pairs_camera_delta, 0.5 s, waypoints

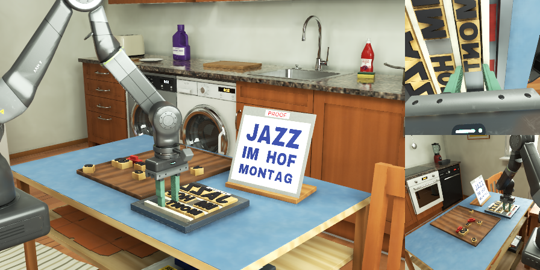R -91 172 1329, 2 97 25, -71 19 -68, 37. Base. Camera 530, -1 -97 -25

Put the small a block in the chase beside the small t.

position x=+0 y=-21 z=-5 rotation rx=+0.1 ry=-0.5 rz=+0.0 | base forward=+0 left=+0 turn_left=+0.0
